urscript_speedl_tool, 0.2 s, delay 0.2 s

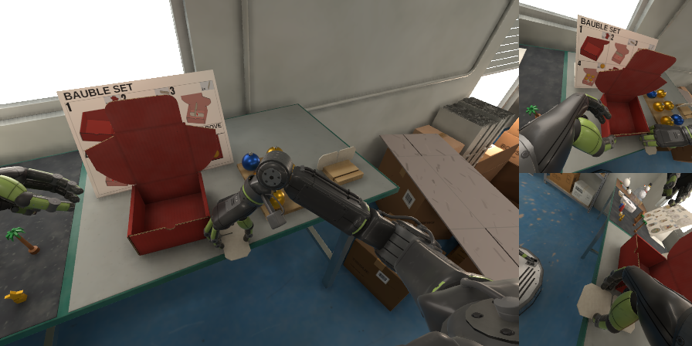R -64 518 332, 3 100 0, -99 3 -17, 50, tips 15 15 125, 24 76 125, 6 85 125, -10 40 66, -21 39 59. L -335 321 287, 78 61 13, 39 -31 -87, 30, tips 15 -24 124, 23 -69 125, 6 -69 125, -10 -40 66, -22 -39 60. Base. Camera 533, 0 67 74, 100 0 0

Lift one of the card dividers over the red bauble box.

speedl(in_tool([0.000, 0.000, 0.000, 0.00, 0.00, 0.00]), a=5) # right
rq_move(170) # right
set_thumb([0.000, 0.000, 0.000]) # right
set_index([0.000, 0.000, 0.000]) # right
set_middle([0.000, 0.000, 0.000]) # right
set_ring([0.000, 0.000, -0.011]) # right
set_little([0.000, 0.005, -0.008]) # right
speedl(in_tool([0.000, 0.000, 0.000, 0.00, 0.00, 0.00]), a=5) # left
rq_move(176) # left
set_thumb([0.000, 0.000, 0.000]) # left
set_index([0.000, 0.000, 0.000]) # left
set_middle([0.000, 0.000, 0.000]) # left
set_ring([0.000, 0.000, 0.000]) # left
set_little([0.000, 0.000, 0.000]) # left
set_base([0.000, 0.000, 0.00])
